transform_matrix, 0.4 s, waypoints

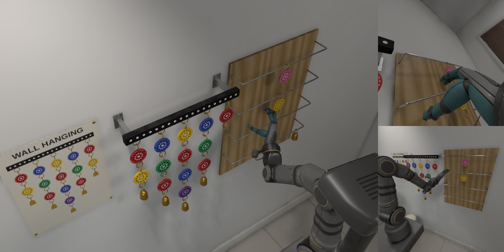R 519 -127 1221, 100 -2 -2, 0 -77 64, 72, tips 12 -3 105, 17 81 106, 3 82 105. Base. Camera -203 653 2167, 60 -40 -69, -55 -84 1
matrix: 0.022 -0.001 1.000 0.519 0.638 -0.770 -0.015 -0.127 0.769 0.638 -0.016 1.221; gripper: 0.072; thumb: 0.012 -0.003 0.105; index: 0.017 0.081 0.106; middle: 0.003 0.082 0.105
base: 0.000 0.000 0.000

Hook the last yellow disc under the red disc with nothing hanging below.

matrix: 0.004 -0.001 1.000 0.546 0.644 -0.765 -0.003 -0.294 0.765 0.644 -0.002 1.165; index: 0.018 0.082 0.106
